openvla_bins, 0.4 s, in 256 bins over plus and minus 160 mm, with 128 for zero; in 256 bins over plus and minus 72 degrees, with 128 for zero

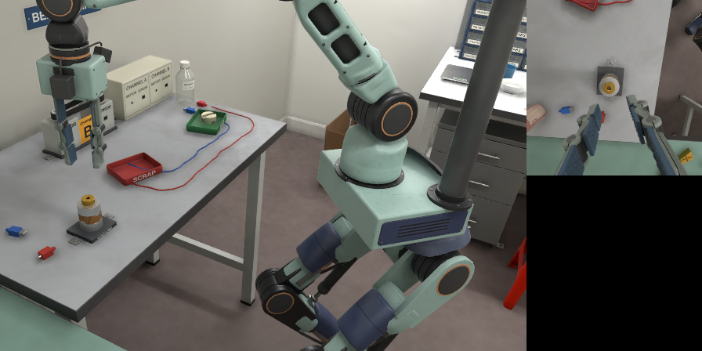R -331 -40 937, -7 85 52, 99 12 -7, 40. Base. Camera 659, 6 -85 -52

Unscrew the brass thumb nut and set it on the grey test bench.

126 132 132 126 152 143 74 128 128 128
